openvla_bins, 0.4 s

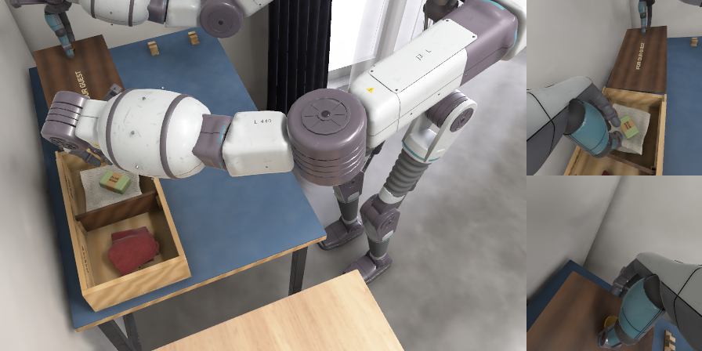R -591 -397 1438, 9 74 67, -39 -59 71, 66, tips 21 4 154, 30 90 154, 6 91 154. L -358 -40 1071, 28 48 83, 84 30 -45, 9, tips 22 -45 151, 30 -73 153, 6 -75 153. Camera 1038, 0 -59 -80

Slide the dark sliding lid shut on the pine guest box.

128 129 128 128 127 128 110 128 128 128 128 128 128 128 128 128 128 128 128 128 128 128 43 128 127 128 128 128 127 129 128 128
